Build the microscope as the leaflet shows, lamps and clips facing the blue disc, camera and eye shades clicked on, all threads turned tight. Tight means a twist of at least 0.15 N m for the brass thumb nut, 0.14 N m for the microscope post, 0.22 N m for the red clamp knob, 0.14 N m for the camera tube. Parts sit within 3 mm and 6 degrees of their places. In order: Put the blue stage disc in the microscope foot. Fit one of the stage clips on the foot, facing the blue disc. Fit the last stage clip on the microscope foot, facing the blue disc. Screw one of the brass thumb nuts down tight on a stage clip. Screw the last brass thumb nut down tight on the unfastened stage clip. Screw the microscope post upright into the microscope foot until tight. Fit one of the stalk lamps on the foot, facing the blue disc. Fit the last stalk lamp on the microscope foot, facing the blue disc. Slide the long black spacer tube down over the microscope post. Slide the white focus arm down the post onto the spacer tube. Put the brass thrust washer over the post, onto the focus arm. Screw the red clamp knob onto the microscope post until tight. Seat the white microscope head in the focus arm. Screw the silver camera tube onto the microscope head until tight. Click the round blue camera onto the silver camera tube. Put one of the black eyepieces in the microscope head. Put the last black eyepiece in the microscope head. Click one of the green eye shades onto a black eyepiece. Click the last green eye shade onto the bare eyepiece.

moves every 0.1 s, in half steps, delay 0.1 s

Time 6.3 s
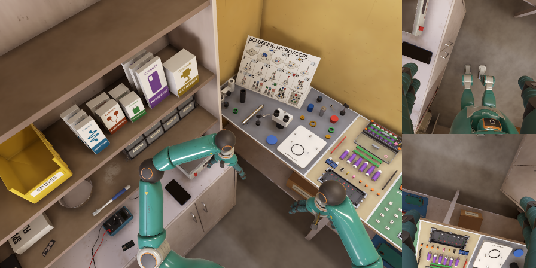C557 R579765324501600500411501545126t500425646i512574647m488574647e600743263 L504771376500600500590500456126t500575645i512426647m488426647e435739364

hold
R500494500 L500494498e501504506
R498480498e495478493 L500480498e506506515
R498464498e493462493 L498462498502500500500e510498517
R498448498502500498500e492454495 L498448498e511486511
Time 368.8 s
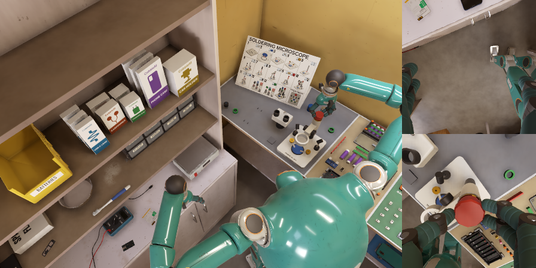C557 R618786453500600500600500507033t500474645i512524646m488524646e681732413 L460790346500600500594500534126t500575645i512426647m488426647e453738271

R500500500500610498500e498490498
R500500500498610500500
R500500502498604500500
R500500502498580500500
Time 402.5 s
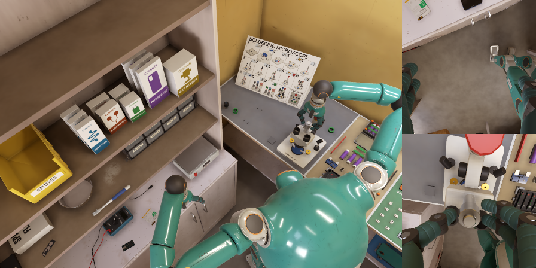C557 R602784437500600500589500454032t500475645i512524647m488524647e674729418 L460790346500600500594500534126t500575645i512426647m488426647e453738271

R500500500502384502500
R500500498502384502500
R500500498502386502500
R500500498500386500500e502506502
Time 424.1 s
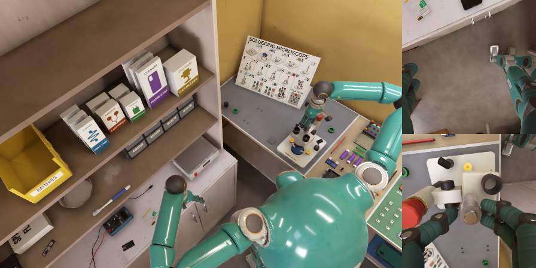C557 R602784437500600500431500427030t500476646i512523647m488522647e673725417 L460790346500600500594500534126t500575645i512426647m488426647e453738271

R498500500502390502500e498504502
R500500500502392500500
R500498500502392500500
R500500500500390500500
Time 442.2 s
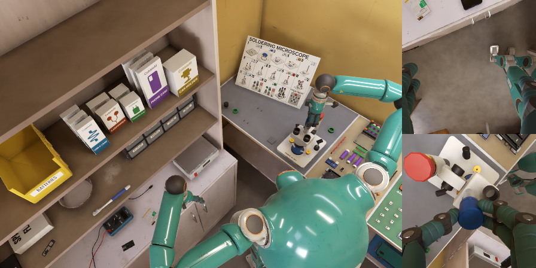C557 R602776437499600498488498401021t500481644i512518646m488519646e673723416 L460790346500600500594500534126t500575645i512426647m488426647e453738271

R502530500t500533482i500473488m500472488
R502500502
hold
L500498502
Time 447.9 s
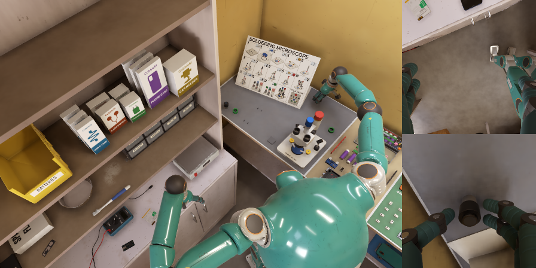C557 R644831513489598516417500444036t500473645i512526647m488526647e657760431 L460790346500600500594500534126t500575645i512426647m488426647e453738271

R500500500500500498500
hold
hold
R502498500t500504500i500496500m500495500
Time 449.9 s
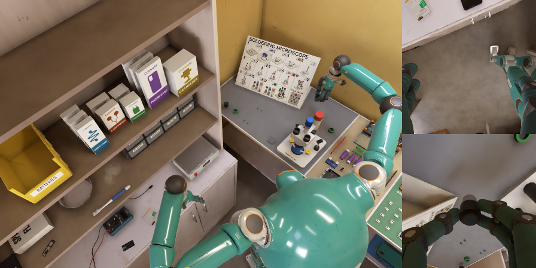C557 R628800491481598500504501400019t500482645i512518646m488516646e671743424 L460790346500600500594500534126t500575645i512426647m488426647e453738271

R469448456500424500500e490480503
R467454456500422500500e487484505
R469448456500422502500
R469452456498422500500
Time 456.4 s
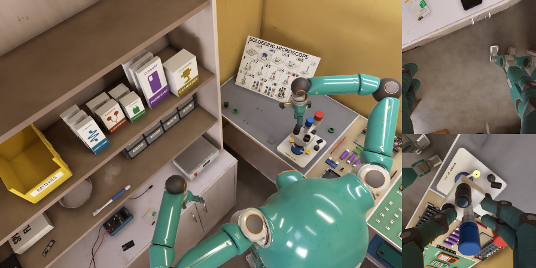C557 R590776440517598500511498599031t500476645i512524646m488523646e652715423 L460790346500600500594500534126t500575645i512426647m488426647e453738271

R482492591
R483506601
R495514598
R510516592
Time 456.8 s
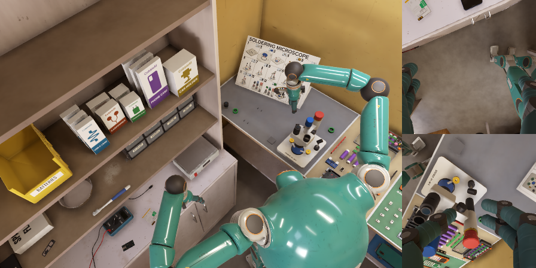C557 R587775460518598499512498599032t500475645i512524646m488524646e644717426 L460790346500600500594500534126t500575645i512426647m488426647e453737271

R531516582
R552516572e508514505
R575516565e528510501
R589516554e540512498
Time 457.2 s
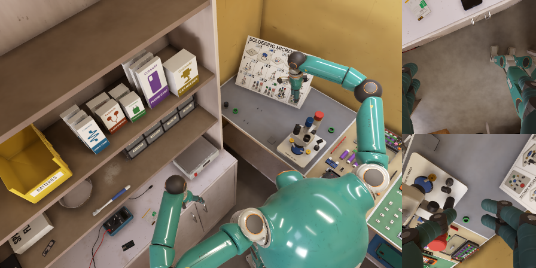C557 R595778477518598499512498599032t500475645i512524646m488524646e640722429 L460790346500600500594500534126t500575645i512426647m488426647e453737271

R595514547502500500500
R590510538
R570512526
R548508517
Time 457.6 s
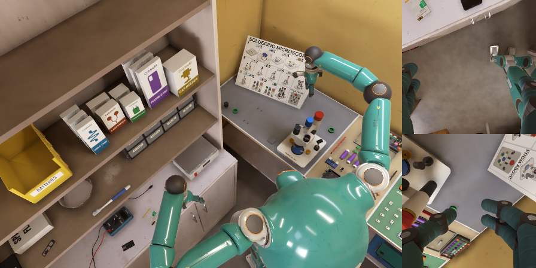C557 R615781486517598500512498599032t500475645i512524646m488524646e650725428 L460790346500600500594500534126t500575645i512426647m488426647e453738271

R523502509
hold
hold
R498500500
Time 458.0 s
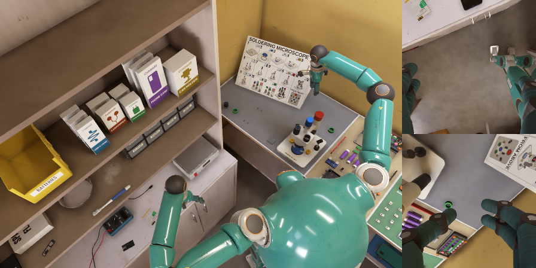C557 R619782487518598500511498599032t500475645i512524646m488524646e653726427 L460790346500600500594500534126t500575645i512426647m488426647e453738271

hold
hold
B501501504
B506505515
B512511530
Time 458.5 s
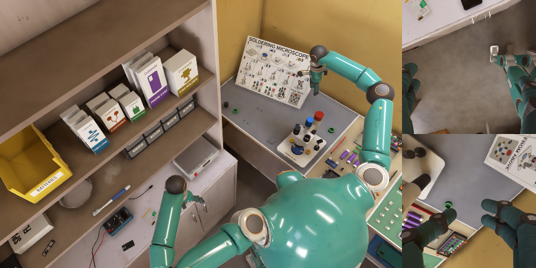C557 R619782488518598500511498599032t500475645i512524646m488524646e652726428 L460790345500600500594500534126t500575645i512426647m488426647e453738271

B517517546
B521521558
B524524566
B525525568
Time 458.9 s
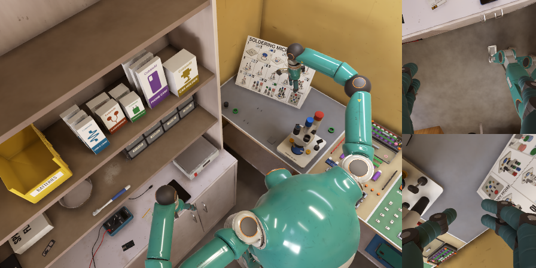C557 R589782496517598502498498600032t500475645i512524646m488524646e630726441 L450790335500600500589500546126t500575645i512426647m488426647e453738260

B524525568
B523523564
B520520556
B516516543
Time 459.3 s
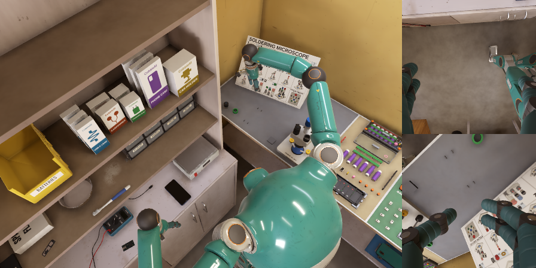C557 R541782501517598506478498598032t500475645i512524646m488524646e592726455 L437790314500600500578500563126t500575645i512426647m488426647e456738242

B510510528
B504504512
hold
hold
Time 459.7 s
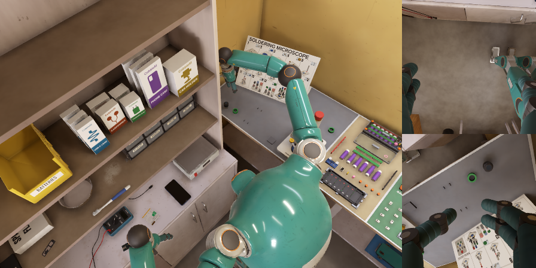C557 R518782499517598507469498595032t500475645i512524646m488524646e574726459 L432790304500600501571499570126t500575645i512426647m488426647e458738234

hold
hold
hold
hold
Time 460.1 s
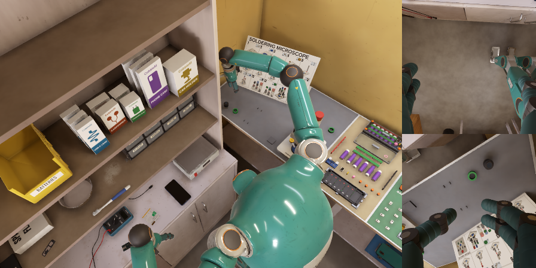C557 R520782499516598507469498595032t500475645i512524646m488524646e575726459 L433790305500600500572500570126t500575645i512426647m488426647e458738234

hold
R500492502t500499500i500501500m500502500
R495488506500502500500
R489512513500516502500m500501500
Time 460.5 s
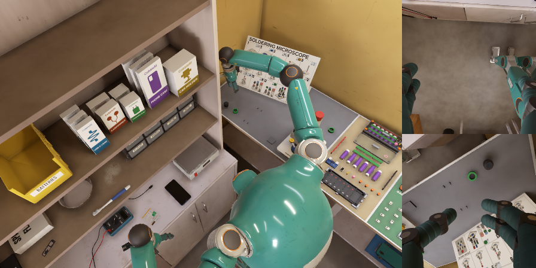C557 R520781500516598507469498595032t500475645i512524646m488524646e575726458 L433790305500600500572500570126t500575645i512426647m488426647e458738234

R486544519498532504500
R485564525497550506500
R485570527499564508500
R485570523499570510500
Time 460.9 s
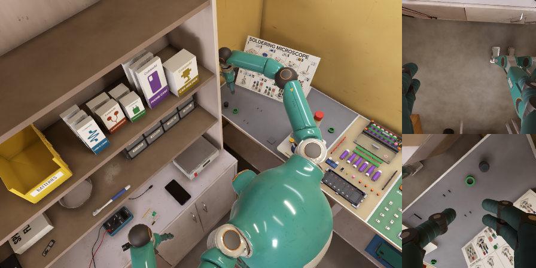C557 R517788503515599503491499600034t500474645i512525646m488525647e569731459 L433790305500600500572500570126t500575645i512426647m488426647e458738234

R488568521501572510500
R488566521503572510500
R486568519503570510500
R486568519505566509500
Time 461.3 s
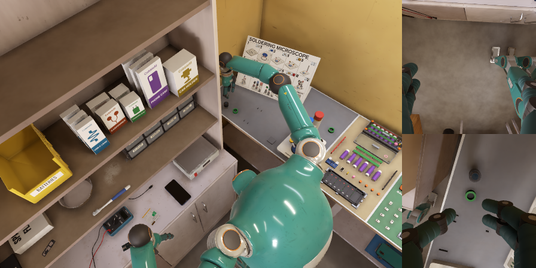C557 R514803508507600497544499590034t500474645i512525646m488525647e565740460 L433790305500600500572500570126t500575645i512426647m488426647e458738234

R488564519505560507500
R490554517504546504500
R493540513504530502500
R495522508504514502500
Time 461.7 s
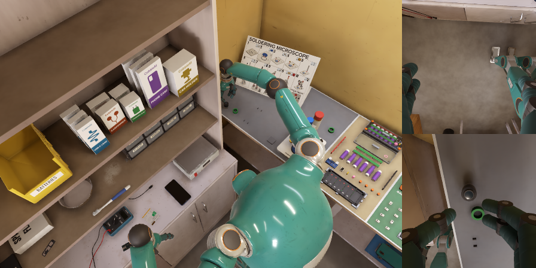C557 R511817512501600499578500563034t500474645i512525646m488525647e563748461 L433790305500600500572500570126t500575645i512426647m488426647e458738234

R498506502
R500500500500500500500
hold
hold
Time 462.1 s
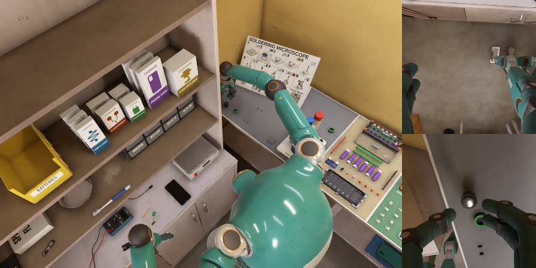C557 R510819513500600500582500558034t500474645i512525646m488525647e562750461 L433790305500600500572500570126t500575645i512426647m488426647e458738234

R498514500
R498528500
R498542500
R498544500
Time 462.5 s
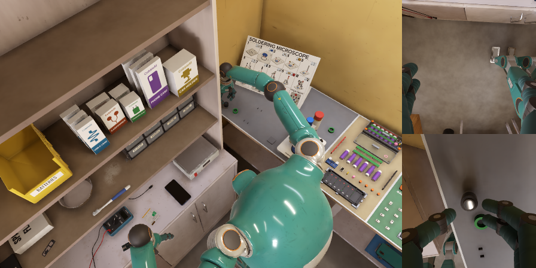C557 R510823513500600500582500558034t500474645i512525646m488525647e561752461 L433790305500600500572500570126t500575645i512426647m488426647e458738234

R498540500
R500528500
R502514500
hold
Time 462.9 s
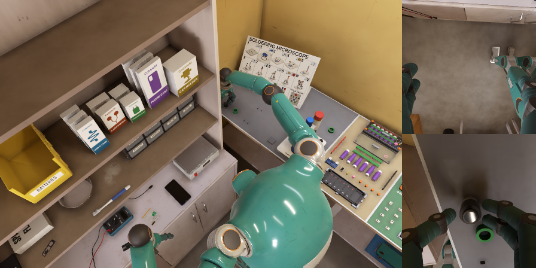C557 R510831513500600500582500558034t500474645i512525646m488525647e560756460 L433790305500600500572500570126t500575645i512426647m488426647e458738234

hold
hold
R498498502t500504500i500496500m500495500
R498496504
Rt500504500i500496500m500495500
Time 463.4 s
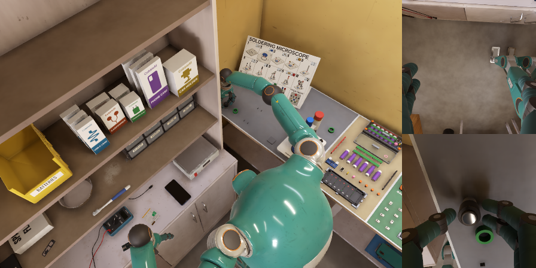C557 R510831513500600500582500558032t500475645i512524646m488524647e559757460 L433790305500600500572500570126t500575645i512426647m488426647e458738234

Rt500504500i500496500m500495500
Rt500504500i500496500m500495500
R500496500t500504500i500496500m500495500
R500484498t500499500i500496500m500500499
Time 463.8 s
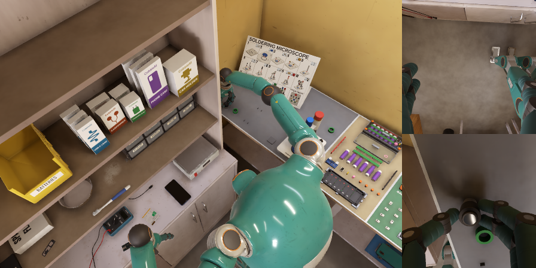C557 R509831513500600500582500558022t500479645i512519646m488519647e559757460 L433790305500600500572500570126t500575645i512426647m488426647e458738234

R503468494t500503499i500499500m500497499
R512452479t500509496i500495498m500493497e539448510
R522442464t500516494i500491496m500488496
R530438449t500517494i500489496m500487496
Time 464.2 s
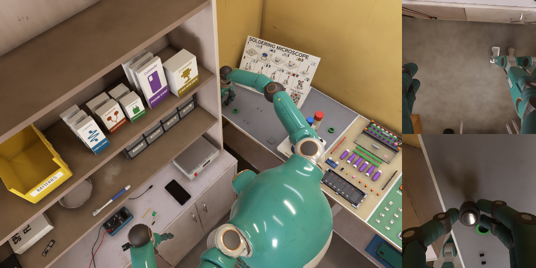C557 R510825511500600500582500558021t500480645i512518647m488518646e563751461 L433790305500600500572500570126t500575645i512426647m488426647e458738234

R533442441t500515494
R528454451
R520468466m500486495
R510486483
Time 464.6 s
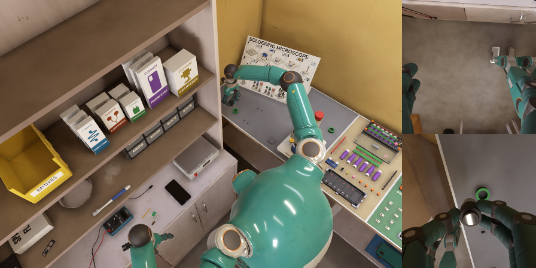C557 R517813500500600501582500558019t500482645i512517646m488518647e579738462 L433790305500600500572500570126t500575645i512426647m488426647e458737234

hold
hold
hold
B497499496
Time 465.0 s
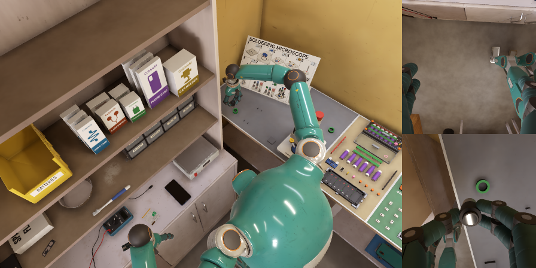C557 R518811498500600500582500558019t500482645i512517646m488518647e581736462 L433790305500600500572500570126t500575645i512426647m488426647e458737234

B488498483
B477497466
B466495451
B458494440
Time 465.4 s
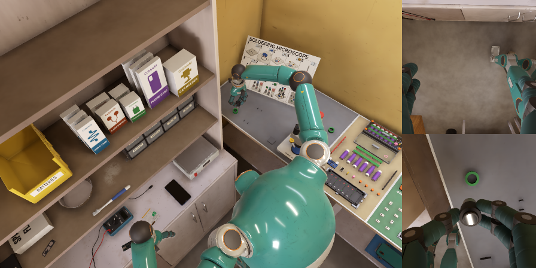C557 R529811497500600500584500553019t500482645i512517646m488518647e591737457 L435790308501600500575500566126t500575645i512426647m488426647e457737236

B454494434
B455494435
B460495441
B468496453
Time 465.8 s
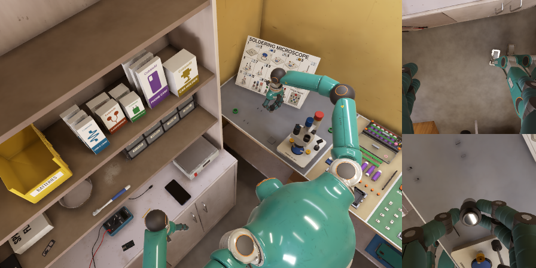C557 R576811484500600500593500536019t500482645i512517646m488518647e628737434 L447790317500600500586500551126t500575645i512426647m488426647e454737242

B479497468
B491499486
hold
hold
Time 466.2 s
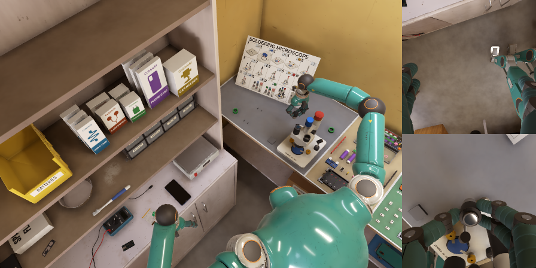C557 R599811473499600500596500527019t500482645i512517646m488518647e645737419 L453790320500600500591500541126t500575645i512426647m488426647e452737246

hold
hold
hold
hold
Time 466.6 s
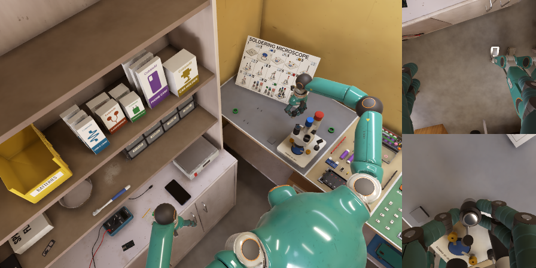C557 R597811475500600500596500527019t500482645i512517646m488518647e644737420 L452790321500600500591500542126t500575645i512426647m488426647e452737246

hold
hold
hold
R500478496500504500500
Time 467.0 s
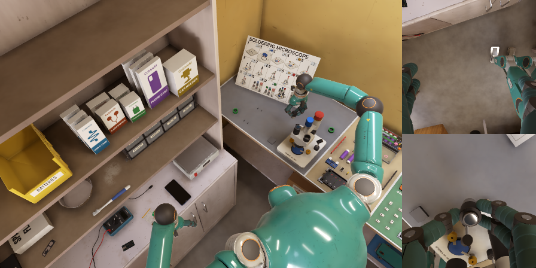C557 R597811475500600500596500527019t500482645i512517646m488518647e644737420 L452790321500600500591500542126t500575645i512426647m488426647e452737246

R501454492500510500500
R502430480500534500500
R501418470498558500500
R504416464498572500500
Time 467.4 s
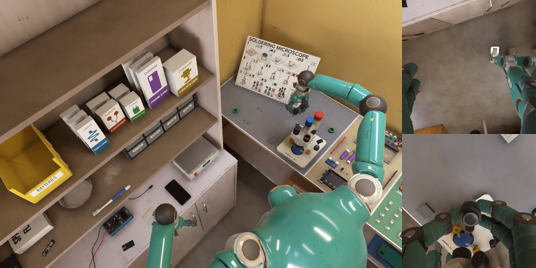C557 R598802472500600500599500515019t500482645i512517646m488518647e647732418 L452790321500600500591500542126t500575645i512426647m488426647e452737246

R504424464498578500500
R504428464500580500500
R502432466498580500500e515462477
R501436468498578500500e513464477
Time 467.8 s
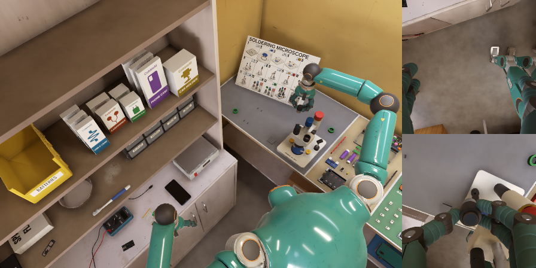C557 R598785465500600501592501460019t500482645i512517646m488518647e652724413 L452790321500600500591500542126t500575645i512426647m488426647e452737246

R501438468498578500500e510466479
R504440466498580500500
R504440466498580500500
R504442464498578500500
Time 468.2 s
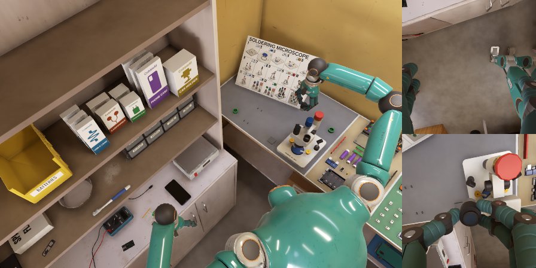C557 R599772457499600500553501415019t500482645i512517646m488518647e654716408 L452790321500600500591500542126t500575645i512426647m488426647e452738246

R504444462498578498500
R505444458498580498500
R505446456500580500500e515472475
R505448450500578500500e515474473
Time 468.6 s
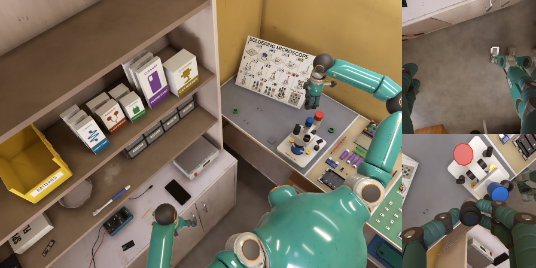C557 R600759449500600500497500400019t500482645i512517646m488518647e657711403 L452790321500600500591500542126t500575645i512426647m488426647e452738246

R504448442498578500500e517476472 Le500494500
R505458436498576500500e519482472
R507474436498570500500e525490473
R506506442498562500500e528502479
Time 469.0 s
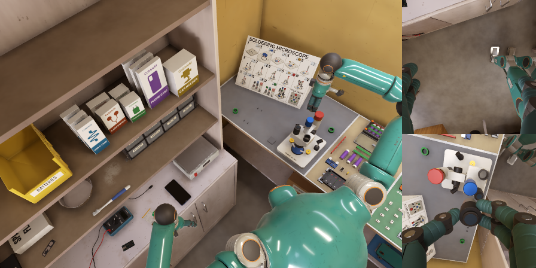C557 R601749436500600501443501418019t500482645i512517646m488518647e661706397 L452790321500600500591500542126t500575645i512426647m488426647e452737246

R505542454500552500500e530510485
R503582474498530500500e525520497
R501598488498510500500
R500588498498502500500
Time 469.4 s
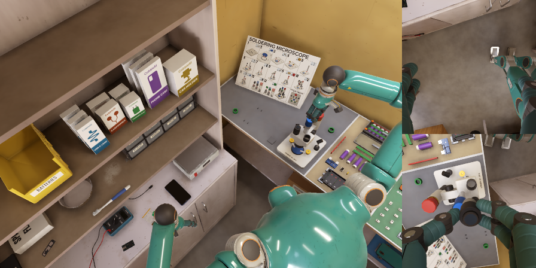C557 R601757427500600501417501444019t500482645i512517646m488518647e667708394 L452790321500600501591500542126t500575645i512426647m488426647e452737246

R500554500
R500528500
hold
R500500500
